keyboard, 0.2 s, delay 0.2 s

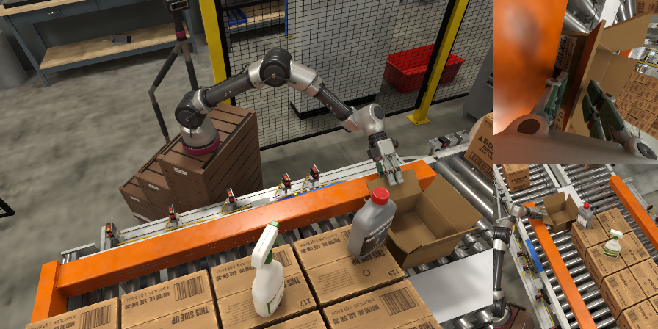R 438 897 773, 21 62 -75, 17 -78 -60, 36. Camera 1820, -7 70 71, 100 10 0

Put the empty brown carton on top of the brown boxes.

-
